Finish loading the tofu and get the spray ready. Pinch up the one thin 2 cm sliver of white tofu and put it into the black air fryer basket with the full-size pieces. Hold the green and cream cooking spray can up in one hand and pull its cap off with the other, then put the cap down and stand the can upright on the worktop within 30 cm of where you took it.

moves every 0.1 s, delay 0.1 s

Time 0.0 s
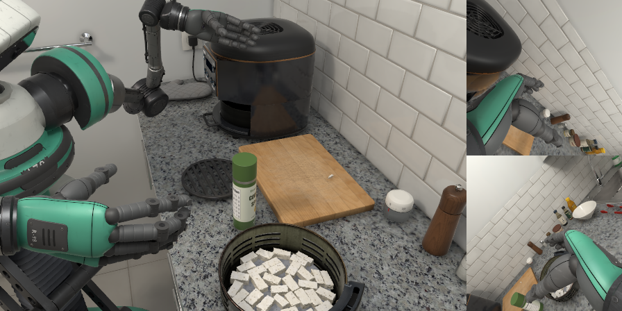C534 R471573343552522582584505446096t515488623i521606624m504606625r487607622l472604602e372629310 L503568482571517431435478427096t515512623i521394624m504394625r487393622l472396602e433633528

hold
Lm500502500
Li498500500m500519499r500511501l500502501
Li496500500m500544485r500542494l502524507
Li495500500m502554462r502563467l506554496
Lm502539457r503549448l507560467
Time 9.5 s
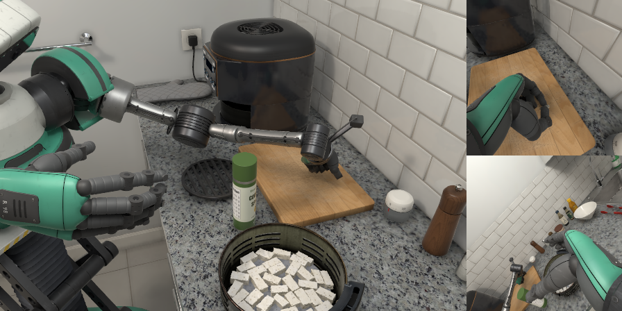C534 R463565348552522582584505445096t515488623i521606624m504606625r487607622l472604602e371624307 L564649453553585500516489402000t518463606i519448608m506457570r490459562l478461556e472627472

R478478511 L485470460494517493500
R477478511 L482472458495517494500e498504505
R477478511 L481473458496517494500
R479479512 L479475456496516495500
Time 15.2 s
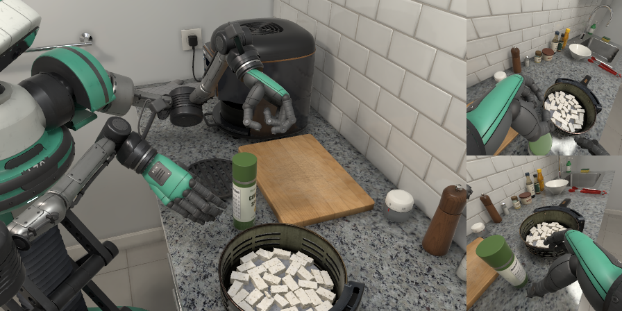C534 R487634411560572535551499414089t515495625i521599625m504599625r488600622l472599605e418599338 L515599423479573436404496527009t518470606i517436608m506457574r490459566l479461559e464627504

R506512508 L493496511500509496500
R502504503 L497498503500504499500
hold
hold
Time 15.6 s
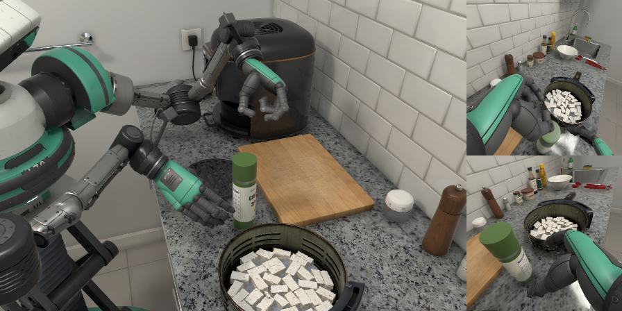C534 R489638414560572535551499414089t515495625i521599625m504599625r488600622l472599605e420601340 L512597427475574438408501538009t518470606i517436608m506457574r490459566l479461559e463628505

hold
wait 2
L499501500
hold
hold
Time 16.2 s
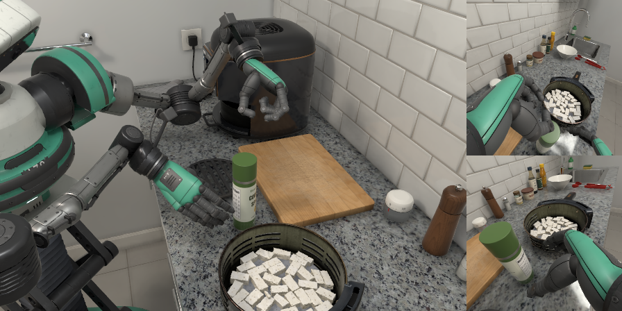C534 R489638414560572535551500414089t515495625i521599625m504599625r488600622l472599605e420601340 L512597427475574438408500538009t518470606i517436608m506457574r490459566l479461559e463628505

hold
Lt500501501i500499502m500500501
Lt501507509i499491511m499499512
Lt501522517i501476517m498488533
Lt501531515i505466512m499460546
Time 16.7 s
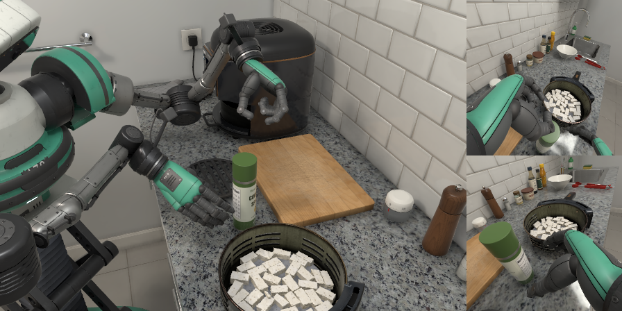C534 R489638414560572535551500414089t515495625i521599625m504599625r488600622l472599605e420601340 L512597427475574438408500538025t519480617i517423621m505455590r490459566l479461559e463628505

Lt498532506i506474504m501440535
Li505488500m502452515
Lt497510499i503494499m501475502
Li501497499m500493499
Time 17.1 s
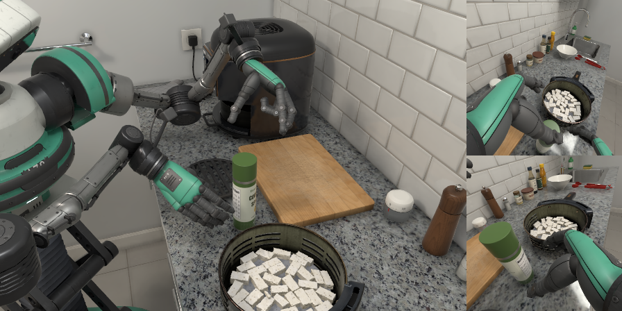C534 R489638414560572535551500414089t515495625i521599625m504599625r488600622l472599605e420601340 L512597427475574438408500538096t516511623i523396625m506396626r490459566l479461559e463628505

hold
hold
R509504504t500504500i500494500m500495500r500495500l500499501 Lt500495501i500505500m500505500
R517509509 Lt500491501i500510500m500511500
R523512512i500495500m500495500r500495500l500497501 Lt500492501m500511500
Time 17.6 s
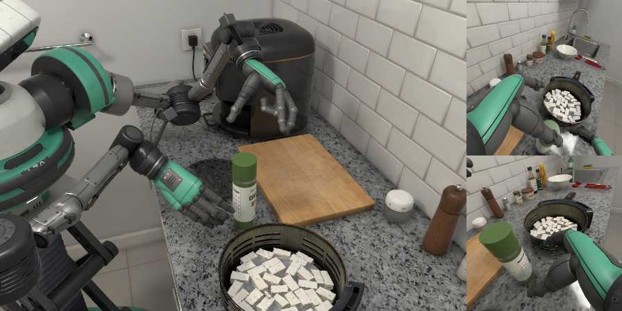C534 R491639415560572535551500414083t515497625i521595625m504596625r488597622l472599605e421602342 L512597427475574438408500538095t515509624i523401626m506397625r490459566l479461559e463628505

R524513513501500500500t500503499i500494500m500495500r500495500l500495502 Lt499494500i500502498m500505500
R524512512i500494500m500495500r500495500l500495502 Lt499498500
R522512511t500504500i500494500m500495500r500495500l500494502 Lt500496500i500501500m500502500r500500499l500500499
R519509509t500506500i500494500m500495500r500495500l500495501 Lt500498500m500501500r500501500l500501500
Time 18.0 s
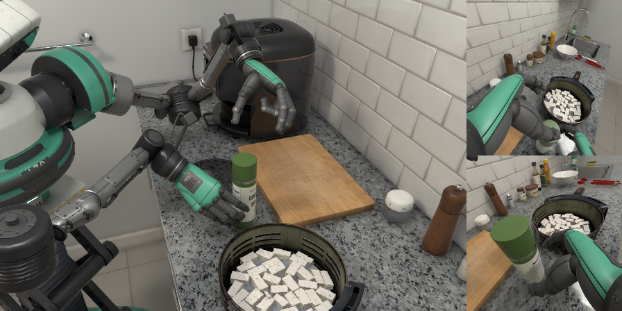C534 R501644420560572536551500414072t515501624i521587625m504590625r488590622l473590609e423604350 L512598427475574438408500538081t515502624i523405625m506405625r490459566l479461559e463628505

R515507507t500506500i500495500m500495500r500495500l500497500
R508503504t500505500i500495500m500495500r500495500l499501499 Lr500500501l500500501
Rt500505500i500495500m500495500r500495500l499503498
Rt500505500i500495500m500495500r500495500l499503498
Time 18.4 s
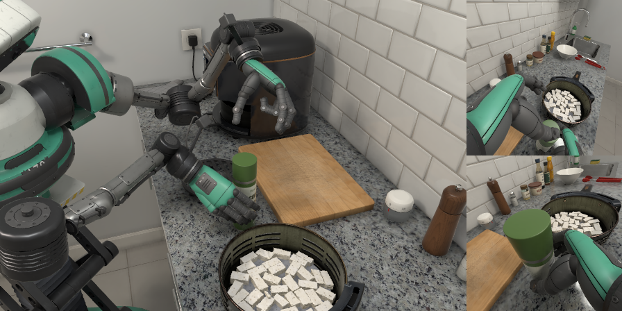C534 R506647422560572536551500414059t515508624i521581625m504583625r488584622l473582611e424605353 L512597427475574438408500538078t515500624i523407625m506406625r490460566l479461560e463628505

Rt500505500i500495500m500495500r500495500l499504498
R500500499t500499500i500495500m500495500r500495500l499508498
Rt500498500i500495500m500495500r500495500
Ri500495500m500495500r500495500
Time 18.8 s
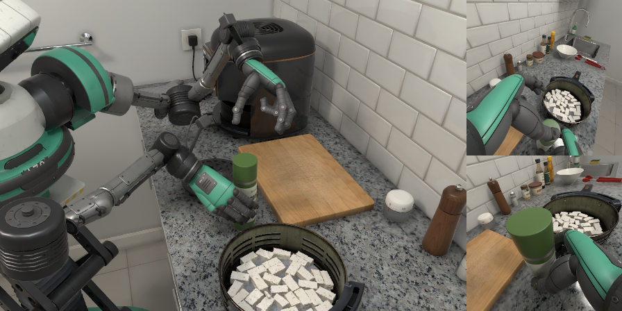C534 R506647422560572536551500414051t515510624i521575625m504577625r488577622l473587610e424605353 L512597427475574438408500538078t515500624i523407625m506406625r490460566l479461560e463628505

Ri500501500m500495500r500495500
Rm500495500r500495500
Rt500513499i500494499m500498499r500494500
Rt502536493i500482496m500493497l500499500
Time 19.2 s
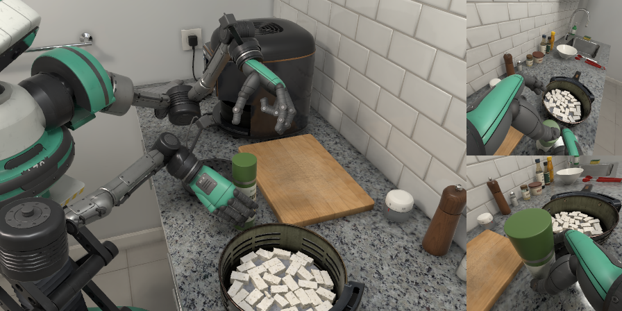C534 R506647422560572536551500414050t515508624i521574625m504573626r488571622l472590609e424605353 L512597427475574438408500538078t515500624i523407625m506406625r490460566l479461560e463628505

Rt505554482i499473491m500487495l500498501
Rt506557477i499470489m500483494r500491497l500497501
Rt505557476i499468488m501480494l500497501
Ri499467488l500498500
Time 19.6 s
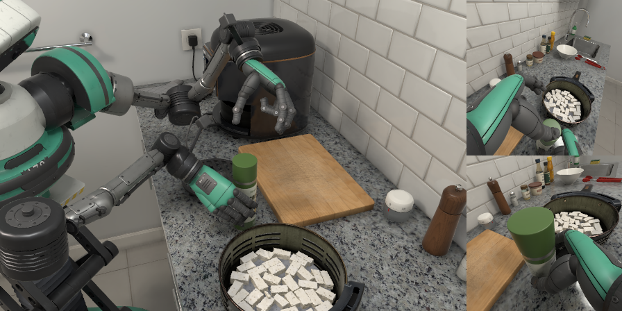C534 R506647422560572536551500414044t516513624i522572625m504574625r487568621l472588610e424605353 L512597427475574438408500538078t515500624i523407625m506406625r490460566l479461560e463628505

Rm501480493r501493498
Rt505557475
Rl500499500
hold
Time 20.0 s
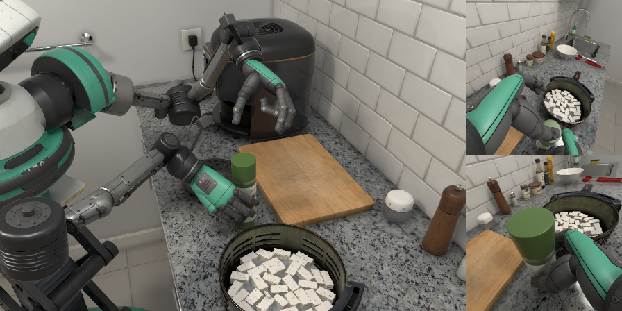C534 R506647422560572536551500414043t516513624i527570625m505573626r487568621l472586610e424605353 L512597427475574438408500538078t515500624i523407625m506406625r490460566l479461560e463628505

R500494499500499500500
R501483497500497500500
R503471494500492499500
R504465490500486499500
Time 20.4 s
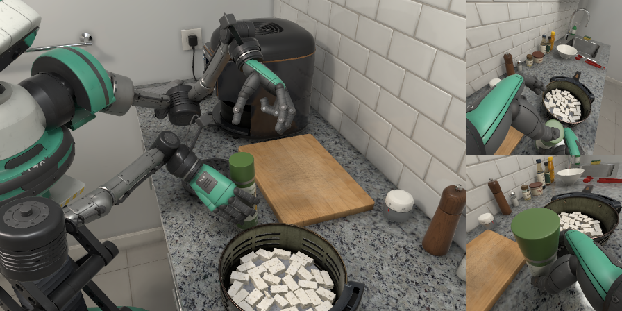C534 R507643421559572537553500415043t516513624i527569625m505574626r487568621l472585610e424602350 L512598427475574438408500538078t515500624i523407625m506406625r490460566l479461560e463628505

R504466488500484500500e490488471
R504470489500485500500e490491475
R502479494500490500500t506557475i493468487r502493498l500499500e493493484
R501489497500495499500
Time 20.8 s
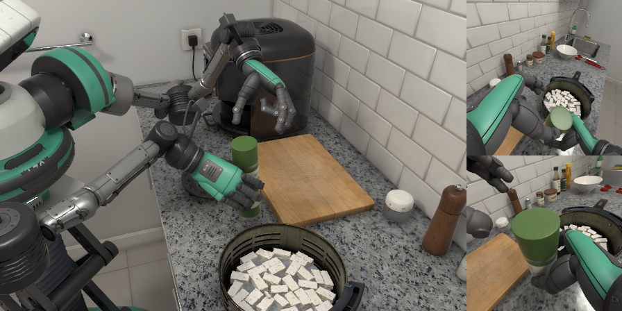C534 R508631417550572548569500428043t516513624i527570625m505573626r487568621l472585610e420598341 L512597427475574438408500538078t515500624i523407625m506406625r490460566l479461560e463628505

hold
R500499500t503556475i504469488r501495499l500499500
hold
L499500498t500497500i500504500m500503500
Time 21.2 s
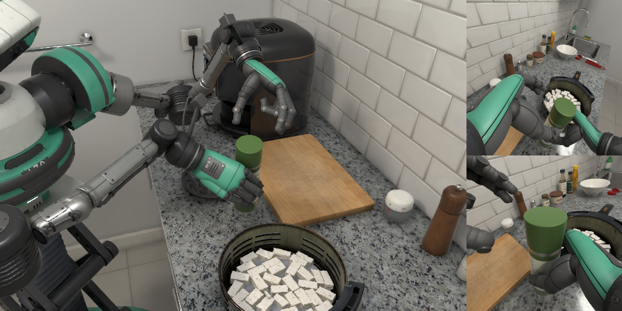C534 R508629417549572549571499430042t521514624i516571625m504571625r488566621l472583610e420598340 L512598427475574438408500538078t515500624i523407625m506406625r490460566l479461560e463628505

R500499497497500500500t499556475i504468488l500499500 L497506489t500494500i500506500m500505500
R500500494493501500500 L494513479i500506500m500505500
R501500492490501499500t498555475r500494499 L493518472t500495500i500506500m500505500e499513488
R501500492490501498500 L493518471t500495500i501506500m500505500
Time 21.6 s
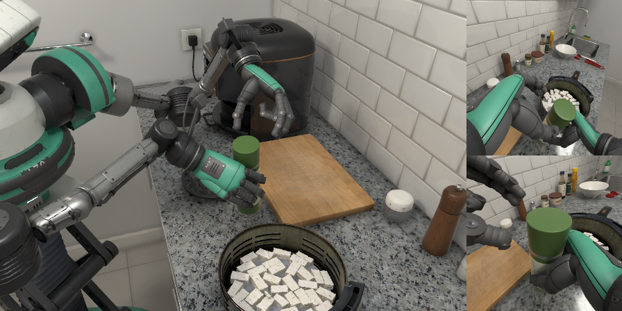C534 R508630416550574545571495429039t516514624i533563624m505573625r488569621l472582610e420596341 L511601422474574438408500538067t515494624i523413625m506411625r490460566l479461560e462631502

R501499493491500498500 L494515475t500495500i501505500m500505500
R499499495491500499500t506555476i487476489m500479493r501490497l500499500 L494513479t502499500i500505500m500505500
L496509486i500505500m500505500
R498498502t507555476i489474488 Lt504497501i500505500m500505500
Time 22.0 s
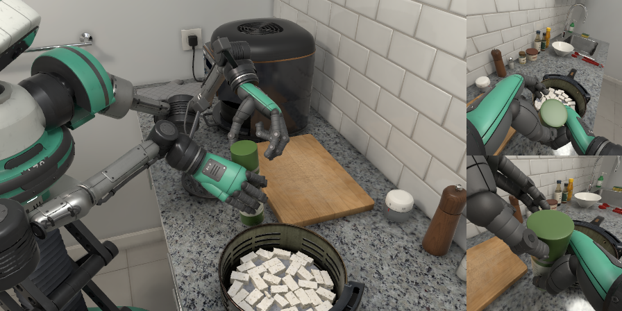C534 R509630411551578536570486430039t513515624i528564625m504573625r487570621l472581610e420594341 L509607413474574438408500539064t511498624i524420625m506418625r490460566l479461560e462634499

Li500505500m500505500
Li500505500m500505500
Lt501497500i500505500m501505500
Rt508555475i494473487r503491498l500499500 Lt501498500i500505500m501505500
